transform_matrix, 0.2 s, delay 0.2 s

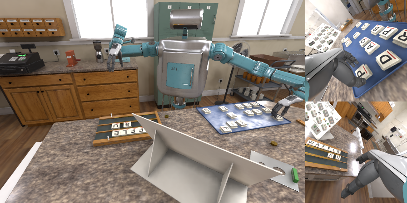R 421 -342 314, 0 0 -100, 100 0 0, 96, tips 15 -12 123, 21 106 124, 4 106 125. L 182 658 38, 1 -2 -100, -53 85 -2, 51, tips 15 -14 125, 22 -80 126, 4 -80 125. Base. Camera 1157 161 542, -82 -30 -48, -34 94 -1
right matrix: -0.001 1.000 0.003 0.421 1.000 0.001 0.000 -0.342 0.000 0.003 -1.000 0.314; gripper: 0.096; thumb: 0.015 -0.012 0.123; index: 0.021 0.106 0.124; middle: 0.004 0.106 0.125
left matrix: -0.847 -0.531 0.009 0.182 -0.531 0.847 -0.022 0.658 0.004 -0.024 -1.000 0.038; gripper: 0.051; thumb: 0.015 -0.014 0.125; index: 0.022 -0.080 0.126; middle: 0.004 -0.080 0.125
base: 0.000 0.000 0.000

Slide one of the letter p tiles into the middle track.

left matrix: -0.845 -0.534 0.010 0.182 -0.534 0.845 -0.020 0.658 0.002 -0.023 -1.000 0.020; gripper: 0.039; thumb: 0.015 -0.020 0.125; index: 0.022 -0.073 0.126; middle: 0.004 -0.073 0.125
